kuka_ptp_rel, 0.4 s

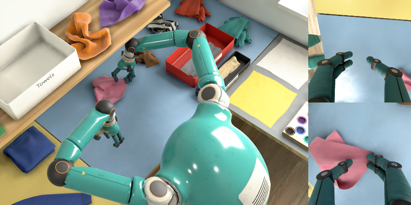R joints 96 79 -74 85 -78 60 -23, 613 -314 25, 21 26 -94, -62 -71 -33, 33, tips 0 -25 145, 12 24 147, -12 24 146. L joints 130 54 -83 117 -76 83 80, 415 47 141, 1 0 -100, 98 -17 1, 33, tips 0 25 146, 12 -25 147, -12 -24 147. Torso joints 357. Base. Camera -207 657 1614, 31 -48 -82, -87 -50 -4

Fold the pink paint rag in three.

R: PTP_REL {A1 -1.31, A2 3.06, A3 0.23, A4 3.60, A5 0.15, A6 -1.02, A7 0.33}
R: GRIP(34.5)
L: GRIP(32.5)
